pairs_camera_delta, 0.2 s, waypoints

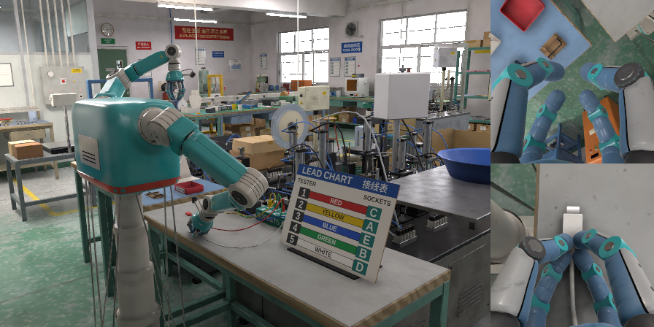R -198 268 1703, -41 57 71, 88 45 15, 5, tips 0 -8 124, 10 0 125, 0 10 122, -11 0 122. L -330 -313 2066, 3 98 20, 63 14 -77, 24, tips 0 19 123, 19 0 123, 0 -19 123, -19 0 123. Base. Camera 628, -2 -98 -21

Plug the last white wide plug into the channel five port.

R: position x=+0 y=+3 z=-1 rotation rx=-1.0 ry=+0.2 rz=-0.3 grip=-5 thumb thumb_x=+0 thumb_y=+7 thumb_z=-4 index index_x=-12 index_y=+0 index_z=-6 middle middle_x=+0 middle_y=-7 middle_z=-3 ring ring_x=+6 ring_y=+0 ring_z=-3 | L: position x=+1 y=+0 z=+1 grip=-1 thumb thumb_x=+0 thumb_y=+0 thumb_z=+0 index index_x=+0 index_y=+0 index_z=+0 middle middle_x=+0 middle_y=+0 middle_z=+0 ring ring_x=+0 ring_y=+0 ring_z=+0 | base forward=+0 left=+0 turn_left=+0.0
